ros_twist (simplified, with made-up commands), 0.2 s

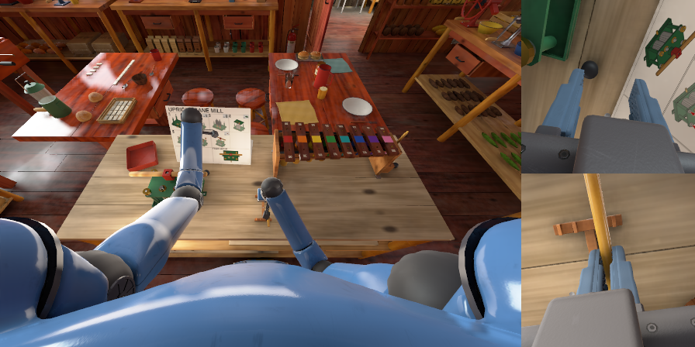R 438 -33 852, 24 2 -97, 2 -100 -2, 10. L 632 313 943, -2 22 -97, 99 12 1, 48. Base. Head 0 57. Camera 100 1 1604, 54 0 -84, 0 -100 0

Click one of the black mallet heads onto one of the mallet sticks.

right_twist: {linear: {x: 0.045, y: -0.007, z: 0.112}, angular: {x: 0.28, y: -0.50, z: 0.23}}
right_gripper: {position: 0.000}
left_twist: {linear: {x: -0.042, y: -0.129, z: -0.087}, angular: {x: -0.06, y: 0.02, z: 0.31}}
left_gripper: {position: 0.048}
cmd_vel: {linear: {x: 0.000, y: 0.000}, angular: {z: 0.00}}
head: {pan: 0.00, tilt: 0.00}
